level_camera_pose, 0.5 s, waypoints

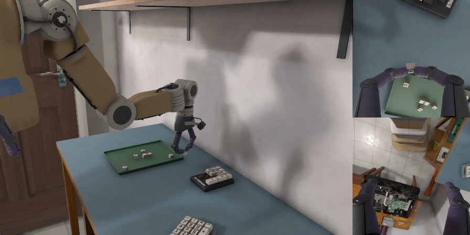R -291 179 355, 0 100 0, 72 0 69, 126, tips 0 -74 146, 0 74 147. L 29 462 1000, -1 100 1, -64 0 -77, 9, tips 0 12 130, 0 -13 131. Base. Camera 514, 0 31 95, 100 0 0
R427545339500600500572500569126t500500500i500500500 L507615500499600501436500423009t500500500i500500500 B500500500

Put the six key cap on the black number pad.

L529616474500600500416500446000t500493496i500510495 B500500499
